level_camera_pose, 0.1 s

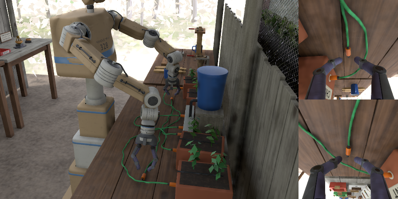R -22 757 967, -9 93 -36, 97 1 -23, 30, tips 0 -24 146, 0 23 146. L 156 758 1763, 4 92 39, -99 0 10, 30, tips 0 23 145, 0 -23 146. Base. Camera 809, 0 41 91, 100 0 0
R494689492491593464597501477030t500500500i500500500 L539689691504592539401500510030t500500500i500500500 B500500500

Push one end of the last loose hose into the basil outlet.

R495694492491593463597500475030t500499500 L539695691503592539400499509031t500501500i500499500
